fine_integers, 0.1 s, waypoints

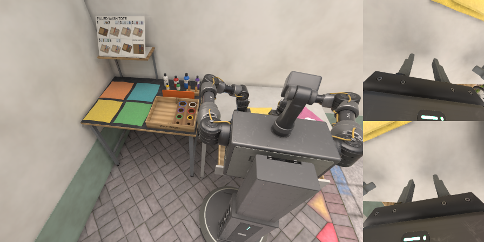R 533 -149 842, 1 20 -98, 11 -97 -20, 48. L 516 52 836, 3 -19 -98, 10 -98 20, 47. Base. Camera -435 239 1855, 64 20 -74, 23 -97 -6
53252,-14911,84199,-29360,-1574,-247,4824,51601,5159,83618,29403,1551,278,4680,0,0,0

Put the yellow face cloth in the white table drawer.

56375,-14189,84313,-29281,-1563,-405,4824,54679,5320,83682,29372,1562,372,4680,0,-4,-6
